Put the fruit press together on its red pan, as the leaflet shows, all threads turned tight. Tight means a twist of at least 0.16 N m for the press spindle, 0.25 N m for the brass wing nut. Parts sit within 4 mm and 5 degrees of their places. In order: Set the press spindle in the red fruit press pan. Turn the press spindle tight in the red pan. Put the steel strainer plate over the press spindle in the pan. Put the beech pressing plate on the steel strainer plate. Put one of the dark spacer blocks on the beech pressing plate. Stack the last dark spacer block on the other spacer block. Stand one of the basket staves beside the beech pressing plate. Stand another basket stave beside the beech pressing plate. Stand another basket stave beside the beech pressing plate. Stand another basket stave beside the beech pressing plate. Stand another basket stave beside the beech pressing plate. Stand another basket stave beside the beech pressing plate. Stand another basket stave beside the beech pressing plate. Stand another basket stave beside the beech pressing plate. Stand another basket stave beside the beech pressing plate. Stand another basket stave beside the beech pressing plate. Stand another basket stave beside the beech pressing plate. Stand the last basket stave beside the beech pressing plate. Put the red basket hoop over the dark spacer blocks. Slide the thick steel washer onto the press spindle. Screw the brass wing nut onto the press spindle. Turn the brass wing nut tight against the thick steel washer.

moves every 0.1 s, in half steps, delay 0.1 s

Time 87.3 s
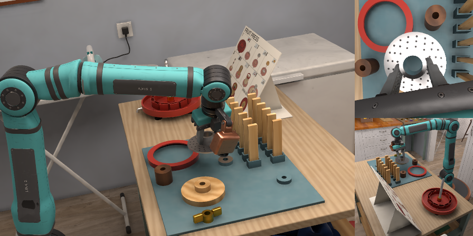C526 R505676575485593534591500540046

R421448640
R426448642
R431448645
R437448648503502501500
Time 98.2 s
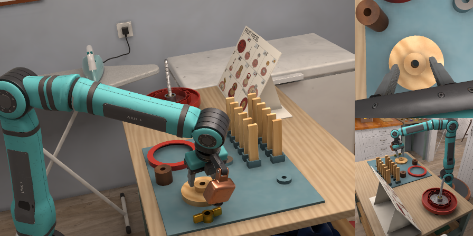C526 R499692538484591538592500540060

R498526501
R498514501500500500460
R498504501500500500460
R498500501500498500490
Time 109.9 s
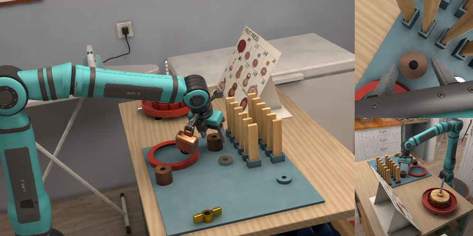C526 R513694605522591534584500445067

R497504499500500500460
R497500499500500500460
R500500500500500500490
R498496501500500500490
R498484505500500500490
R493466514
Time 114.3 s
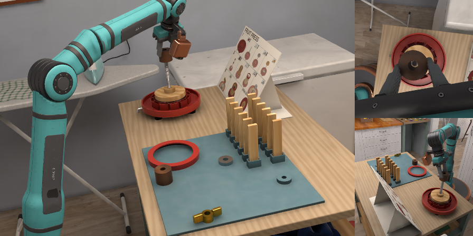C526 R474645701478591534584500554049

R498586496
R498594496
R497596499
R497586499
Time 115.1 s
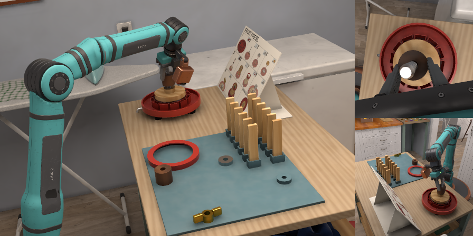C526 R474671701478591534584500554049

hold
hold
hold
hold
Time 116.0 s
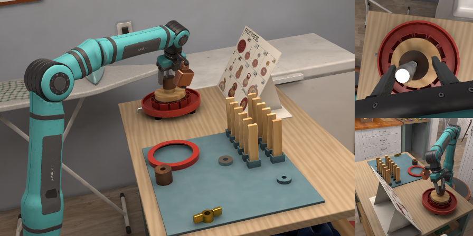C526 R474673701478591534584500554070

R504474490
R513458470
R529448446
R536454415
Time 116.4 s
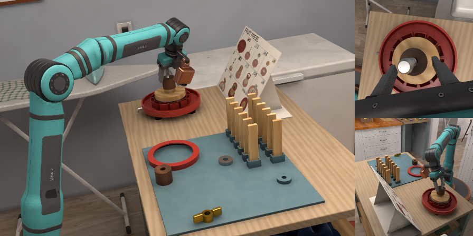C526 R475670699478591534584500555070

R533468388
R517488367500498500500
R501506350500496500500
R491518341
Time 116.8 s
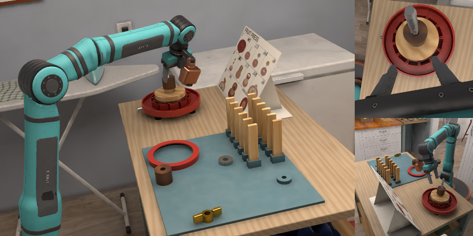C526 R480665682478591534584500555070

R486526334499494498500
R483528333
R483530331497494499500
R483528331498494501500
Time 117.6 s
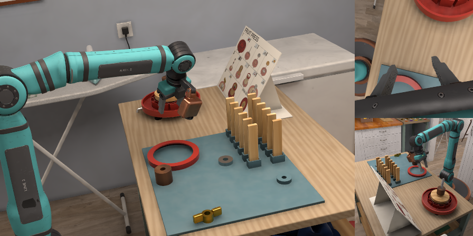C526 R476674629475591534580500560070

R483528331497494499500
R483530331
R483530331497494499500
R483530331
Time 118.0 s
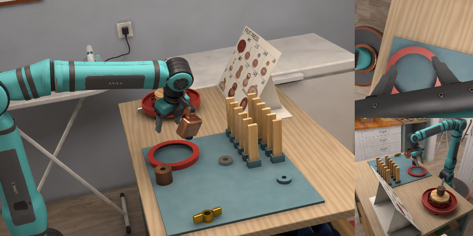C526 R473679603475591533579499562070

R483528333497494499500
R483528338498494501500
R483526348498494501500
R486522371
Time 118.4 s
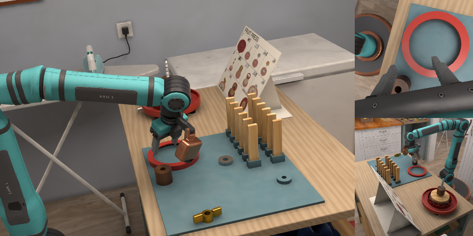C526 R471684576474591532577500564070

R490516400497496499500
R492510436
R496504465
hold
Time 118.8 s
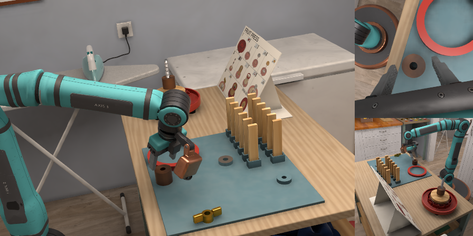C526 R469687561474591531576500566070

hold
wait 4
R499500503
hold
hold
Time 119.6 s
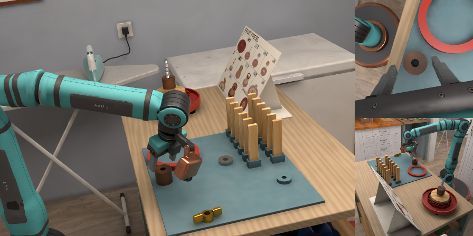C526 R469687560473591530575500566070

hold
hold
R498514501
R498532501500500500497
R498546501
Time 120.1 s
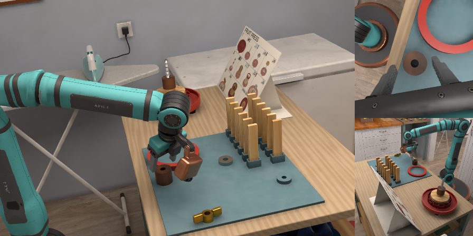C526 R469688560474592530575500566070

R498548501
R498534501
R498518501500500500460
R498506501500500500460
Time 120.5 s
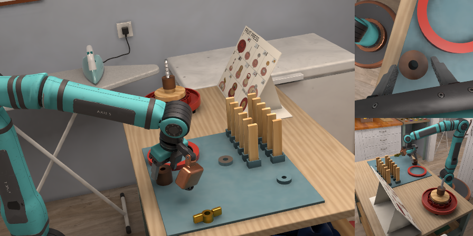C526 R469695560473591531575500566057

R498502501500500500490
R498502501500500500490
R498500501500500500490
R498484501
R500466504
R499444524
R499430548500496500500
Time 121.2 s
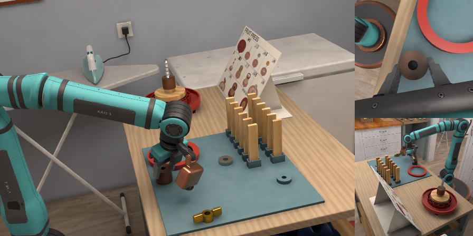C526 R469694560473591531575500566052

R500426587500494500500
R502430617500490500500
R503436640502488499500
R504440648502488499500
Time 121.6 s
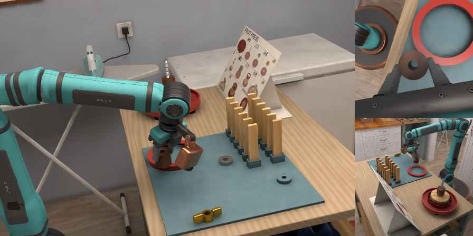C526 R470683571472592529573501568052

R502442653503488501500
R502442653503490501500
R502442653503490501500
R502442653502490499500
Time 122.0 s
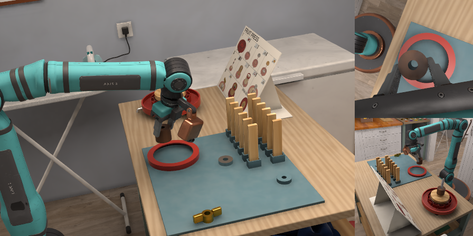C526 R471674595470592527569501573052

R502440653502488499500
R503442655503488501500
R505442654503488501500
R504442653503488501500
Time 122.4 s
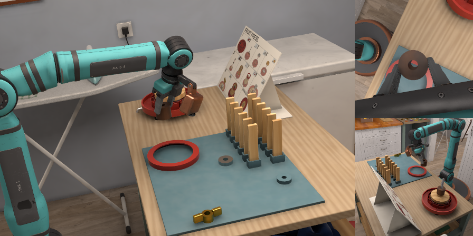C526 R471665619469592525564500577052

R502442653503488501500
R502442653503488501500
R502442653503490501500
R504442653501490502500
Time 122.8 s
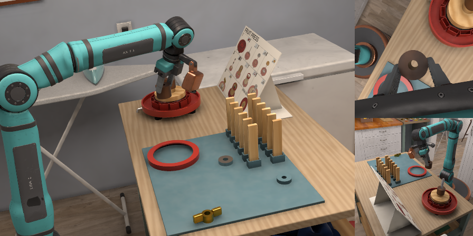C526 R472656644467592523558500581052

R504442653502490499500
R504442653502488499500
R504446653503488501500
R503450651501488502500
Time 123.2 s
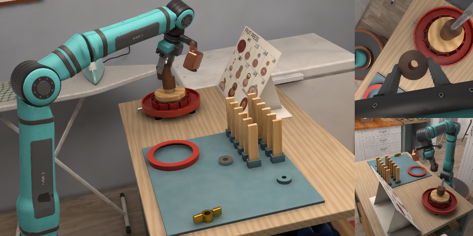C526 R473647668466592521553500585052

R503462644501488502500
R501472630501488502500
R500486602503492501500
R500496572
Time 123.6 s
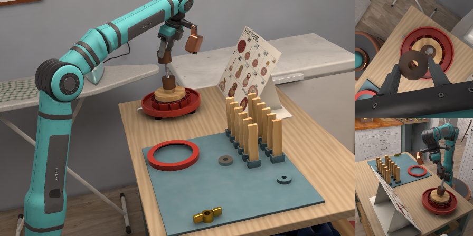C526 R474641692464592519547501588052

R501500539
hold
hold
hold
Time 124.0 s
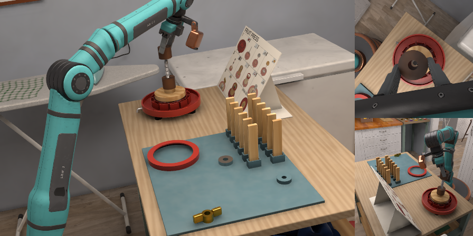C526 R474640702464591519546500589052

hold
hold
R498496496
R498496494
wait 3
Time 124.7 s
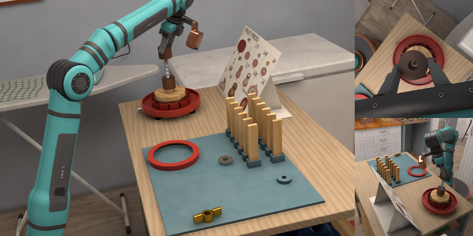C526 R474640701464591519546500589052

hold
R497504499
R497510497
R497518497
R498522496
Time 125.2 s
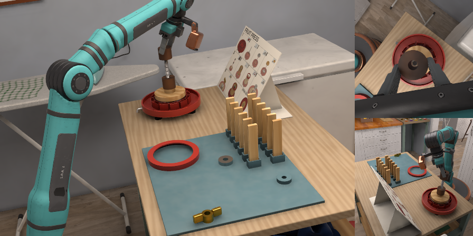C526 R474642701464591519546500589052

R498532496
R499544498
R499562498
R497574497
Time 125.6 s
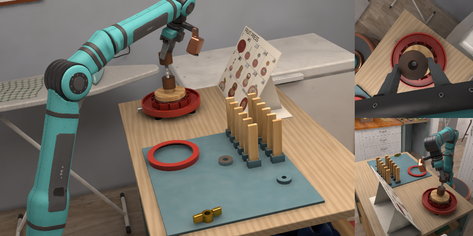C526 R474646701463591519546500589052

R497572497
R497558497
R498540496
R499526498
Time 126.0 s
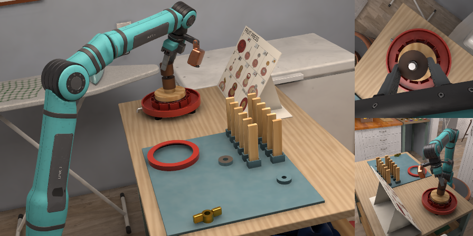C526 R474659701463591519546500589052

hold
R499504498
hold
hold
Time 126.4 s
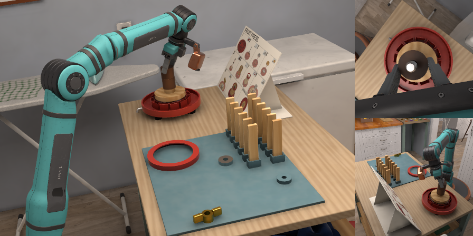C526 R474662701464591519546500589052

hold
R497498497500500500517
hold
hold
R499496498
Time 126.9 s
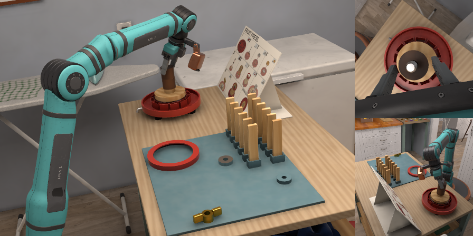C526 R474662701464591519546500589069

R499486498
R499470498
R500454496
R502442490
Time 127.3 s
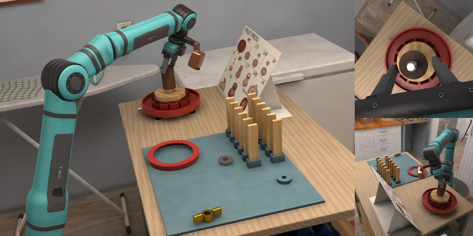C526 R474660701464591519546500589069

R516448471498494496496
R536464446497488493500
R556486413495478487493
R576502387493470483500
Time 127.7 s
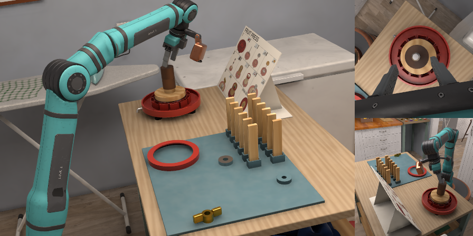C526 R477653697465592517542500591058

R588512369494466481494
R595516362493464479500
R598518356493464479494
R599518356494464476500
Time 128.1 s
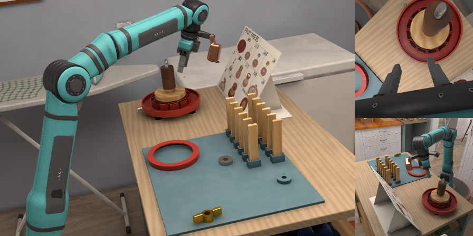C526 R492655677472596508525499597046

R599518356495464478494
R600518357497466477500
R601518359497466477494
R599518360499466477500
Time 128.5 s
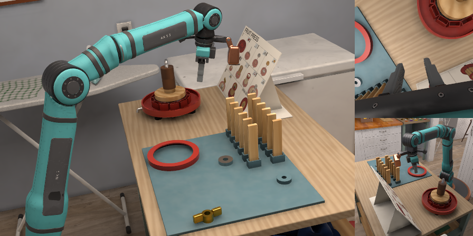C526 R508658654482598502506499600034

R596516363499466477495
R589514373501468478500
R576510392500472480500
R559508418502478484500
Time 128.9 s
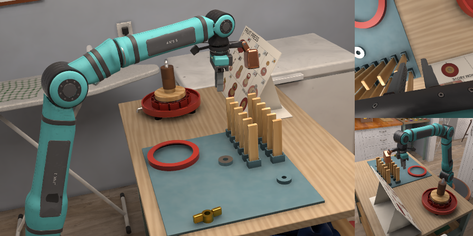C526 R523661634494600500488499599029

R537506445500484489500
hold
R506498489501496497497
R500496496
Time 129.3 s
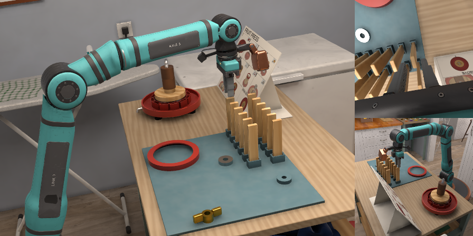C526 R529662625500600500479500598029

hold
hold
hold
hold
R497510499
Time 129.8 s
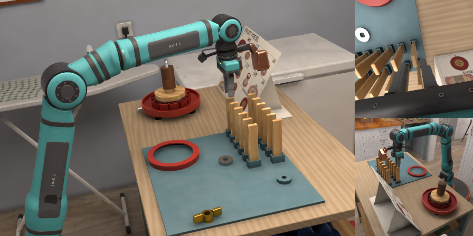C526 R530662625500600500479500598026

R499524498
R499542498
R499552498500500500497
R499552498
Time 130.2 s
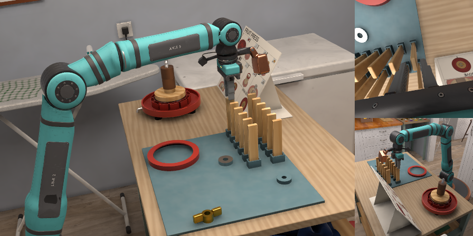C526 R530667625500600500479500598026

R497542499
R497526499
R497512499500500500477
hold
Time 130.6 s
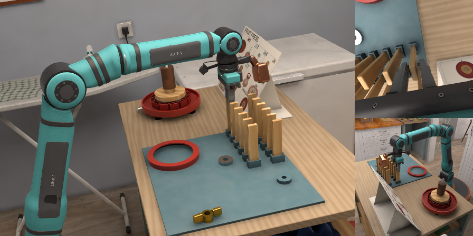C526 R530674625500600500479500598013

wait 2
R499496498
R499480498
R498460501
R495432504
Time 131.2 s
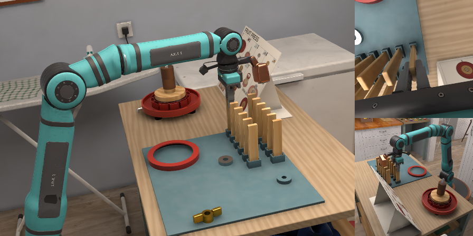C526 R530673625499600500479500598010

R492416517
R484420544
R473436579
R460456615
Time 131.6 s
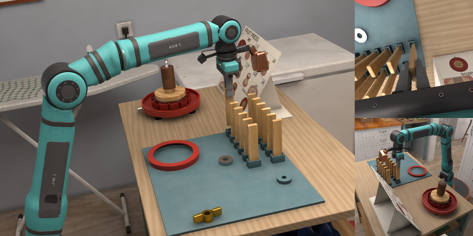C526 R529662627500600500479500598010

R448470639
R440476650
R435478654
R430480652
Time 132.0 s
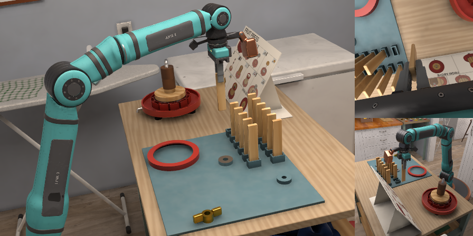C526 R523657645500600500479500598010

R424480649
R419478647
R416478644
R411480642
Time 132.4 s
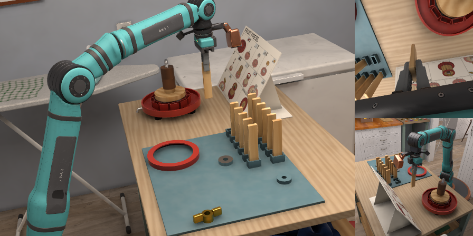C526 R511654672500600500479500598010

R407482639
R401486635
R398490633500502500500
R392492630
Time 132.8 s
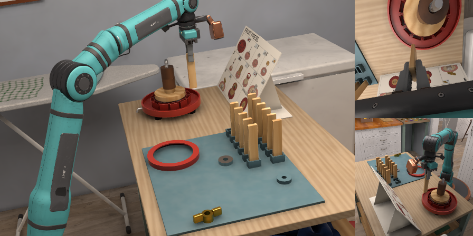C526 R497651695500600500479500598010

R393496626
R401506609
R416518588
R440534554
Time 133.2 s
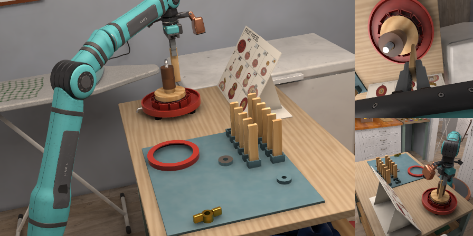C526 R480651716500600499480501598010

R461544521
R473540492
R477528477
R482516479
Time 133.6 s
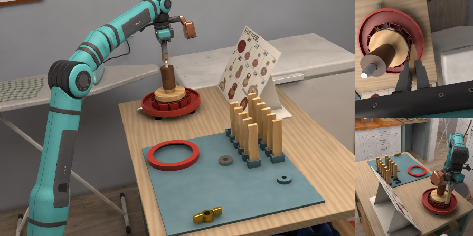C526 R472657722500600499480501598010

hold
R495500493
hold
hold
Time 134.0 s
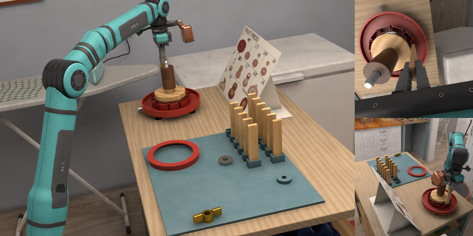C526 R470660720500600500480500598010

hold
hold
R499502498
R497508499
R497514497
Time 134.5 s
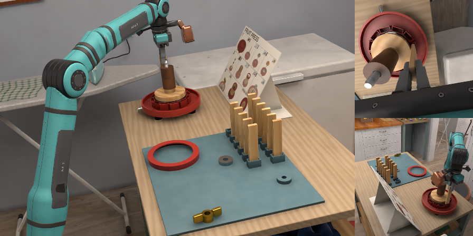C526 R470660720500600500480500598010

R497516497
R498520496
R498526496
R499530498
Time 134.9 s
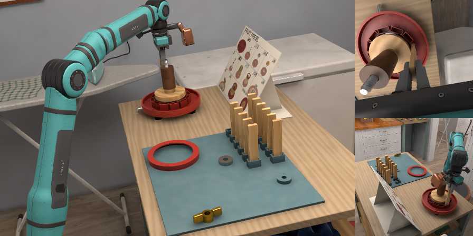C526 R470663720500600500480500598010

R499528498
R497520497
hold
hold
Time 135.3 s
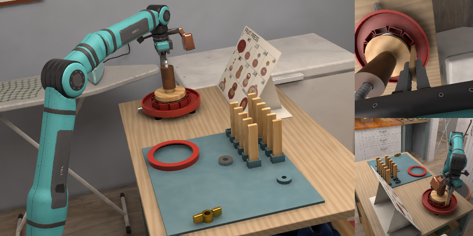C526 R470668720500600500480500598010

hold
R499496498
hold
R499496498500500500510
R499496498500500500505
